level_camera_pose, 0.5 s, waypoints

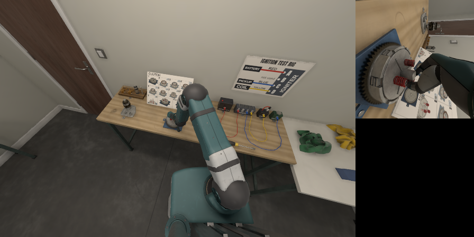R -24 805 623, 31 70 65, -90 0 43, 5, tips 16 32 124, 16 60 126, 7 44 66. Base. Head 1 54. Camera 876, 0 81 59, 100 0 0
R494701406531570565410500543005t500500500i500500500m500500500 B500500500 E500500

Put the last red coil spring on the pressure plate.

R494702405530570565410500543002t500502500i500498500 E499500
